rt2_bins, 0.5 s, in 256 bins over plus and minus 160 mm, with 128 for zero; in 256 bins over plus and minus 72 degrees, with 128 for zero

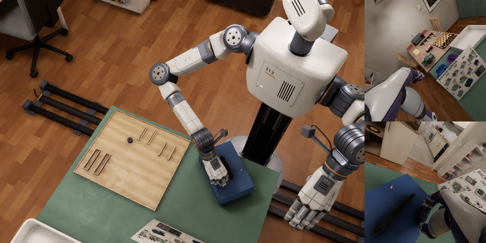R 409 -19 114, 1 5 -100, 29 96 6, 26, tips 15 25 124, 24 66 125, 6 65 125, -10 41 66, -22 39 60. L 522 260 602, 0 0 -100, -100 0 0, 96, tips 15 12 123, 21 -106 124, 4 -106 125, -13 -107 122, -28 -104 102. Base. Camera 954 171 1487, -42 -30 -86, -62 79 3

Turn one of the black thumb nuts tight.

0 128 127 128 127 129 112 219 129 137 126 127 124 127 128 123 126 128 128 126 129 128 126 128 128 128 128 128 128 0 128 128 128 128 128 128 128 128 128 128 128 128 128 128 128 128 128 128
